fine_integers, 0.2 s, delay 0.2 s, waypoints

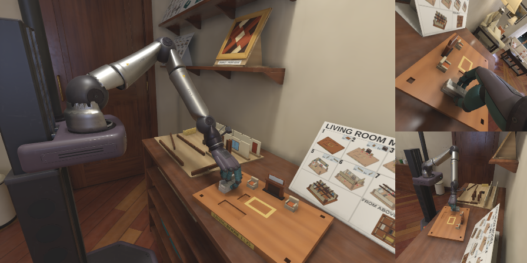R 482 -202 48, 2 -2 -100, 21 -98 2, 25, tips 15 26 124, 24 67 125, 6 67 125, -10 42 56, -22 41 51. Base. Camera 71 -690 460, 46 83 -32, 88 -48 2
48197,-20163,4779,31047,3332,348,2538,1500,2646,12414,2350,6696,12496,599,6672,12507,-963,4210,5616,-2187,4132,5109,0,0,0

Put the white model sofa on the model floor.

48204,-20107,4354,31044,3334,362,1098,1601,4042,12057,2271,6034,12328,643,6038,12245,-977,4158,5658,-2136,4088,5142,2,84,3
